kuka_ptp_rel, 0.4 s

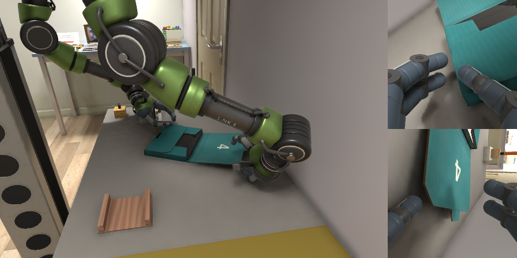R joints 31 16 51 24 -81 -124, 468 -268 51, 5 92 -39, 2 39 92, 63, tips 0 -40 146, 12 39 146, -12 40 146. L joints 8 -19 79 58 -77 -35, 370 65 40, 67 -65 -36, -73 -52 -43, 11, tips 0 14 145, 12 -13 147, -12 -13 147. Torso joints 779. Base. Camera 111 -755 453, 35 81 -47, 91 -41 -1

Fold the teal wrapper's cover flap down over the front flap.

R: PTP_REL {A1 -1.71, A2 -1.45, A3 1.61, A4 1.59, A5 -0.34, A6 1.39}
R: GRIP(62.9)
L: GRIP(27.6)
